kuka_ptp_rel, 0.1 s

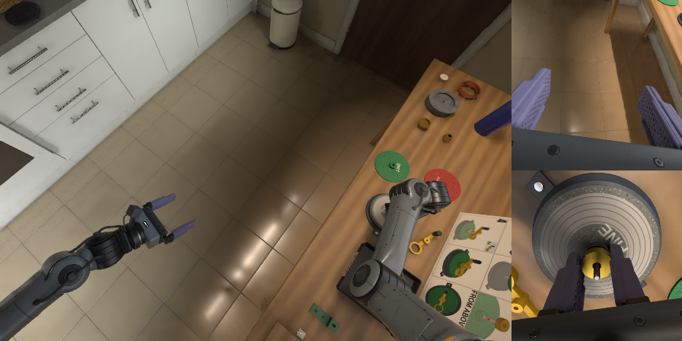R joints 13 0 44 74 54 -79 -20, 342 -526 55, 0 0 -100, 97 24 0, 30. L joints -1 66 -43 113 -13 5 -138, 395 192 219, 47 -73 -50, -83 -56 4, 94. Torso joints 584. Camera 216 -7 931, 37 -5 -93, -12 -99 0

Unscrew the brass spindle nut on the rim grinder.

R: PTP_REL {A1 -1.67, A2 0.22, A3 -0.71, A4 1.24, A5 -5.76, A6 -1.09, A7 -5.90}
R: GRIP(0.3)
